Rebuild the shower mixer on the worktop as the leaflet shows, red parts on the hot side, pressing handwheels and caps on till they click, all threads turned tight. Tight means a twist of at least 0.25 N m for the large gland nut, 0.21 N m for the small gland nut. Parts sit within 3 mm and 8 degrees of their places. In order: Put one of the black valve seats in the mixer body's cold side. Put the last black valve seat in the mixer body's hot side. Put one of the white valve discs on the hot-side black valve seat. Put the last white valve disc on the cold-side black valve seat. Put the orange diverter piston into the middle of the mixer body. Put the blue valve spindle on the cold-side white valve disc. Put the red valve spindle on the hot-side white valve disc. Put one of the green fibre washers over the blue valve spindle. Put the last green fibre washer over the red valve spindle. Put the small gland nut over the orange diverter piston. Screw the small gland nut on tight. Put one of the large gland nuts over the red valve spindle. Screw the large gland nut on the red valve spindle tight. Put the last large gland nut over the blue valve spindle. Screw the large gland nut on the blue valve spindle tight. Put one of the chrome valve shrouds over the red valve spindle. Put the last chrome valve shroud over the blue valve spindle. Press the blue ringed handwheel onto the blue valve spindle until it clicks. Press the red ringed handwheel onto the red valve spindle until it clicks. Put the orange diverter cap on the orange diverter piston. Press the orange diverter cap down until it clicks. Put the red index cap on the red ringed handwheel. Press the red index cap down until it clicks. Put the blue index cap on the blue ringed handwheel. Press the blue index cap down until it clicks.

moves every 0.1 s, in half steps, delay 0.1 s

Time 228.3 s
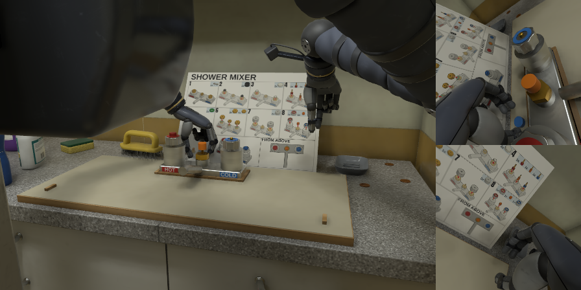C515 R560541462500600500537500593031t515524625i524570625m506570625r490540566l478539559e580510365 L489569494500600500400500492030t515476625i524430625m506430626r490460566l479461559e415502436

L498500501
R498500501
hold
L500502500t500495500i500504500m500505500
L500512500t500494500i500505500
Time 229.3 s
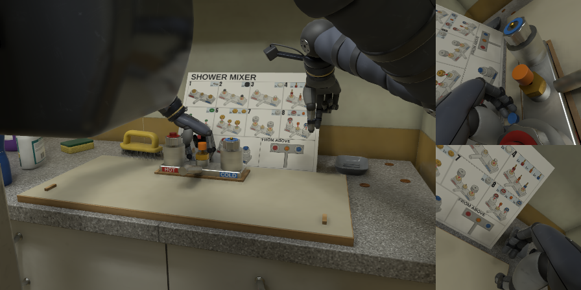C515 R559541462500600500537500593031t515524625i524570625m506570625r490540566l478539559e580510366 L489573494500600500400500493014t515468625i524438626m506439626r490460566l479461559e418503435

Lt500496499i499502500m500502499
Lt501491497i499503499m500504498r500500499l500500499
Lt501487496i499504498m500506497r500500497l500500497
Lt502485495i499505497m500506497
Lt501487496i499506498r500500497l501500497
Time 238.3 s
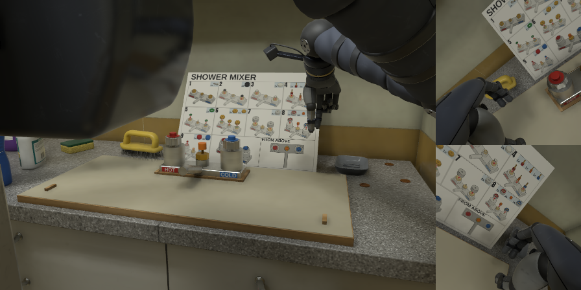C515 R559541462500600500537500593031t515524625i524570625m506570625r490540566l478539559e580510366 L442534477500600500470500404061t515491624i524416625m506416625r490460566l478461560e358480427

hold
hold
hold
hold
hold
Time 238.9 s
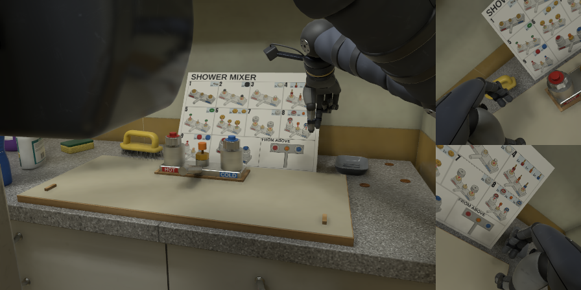C515 R559541462500600500537500593031t515524625i524570625m506570625r490540566l478539559e580510366 L442534477500600500470500404061t515491624i524416625m506416625r490460566l478461560e358480428

done
